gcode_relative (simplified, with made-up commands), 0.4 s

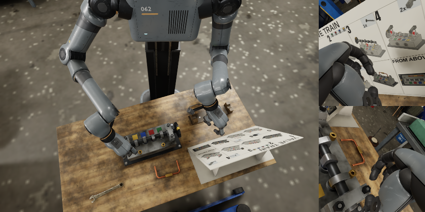R 527 -179 951, 1 0 -100, 65 76 1, 15, tips 17 24 108, 26 67 109, 6 44 75, -13 40 67. L 440 221 995, 3 1 -100, -66 -76 -2, 11, tips 17 -27 108, 26 -65 109, 6 -44 75, -13 -40 67. Base. Camera 720 -25 1819, -43 0 -90, 1 100 0

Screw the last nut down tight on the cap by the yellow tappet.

T1 G91 G1 X2.1 Y2.7 Z-13.0 A-0.2 B-0.1 C29.0 S10.4
T1 M100 (thumb) 0.6 3.3 -1.0
T1 M100 (index) -0.3 -3.5 -1.5
T1 M100 (middle) 0.0 0.3 -1.3
T1 M100 (ring) 0.0 0.0 -1.0
T2 G91 G1 X0.0 Y0.0 Z0.0 A0.0 B0.0 C0.0 S11.3
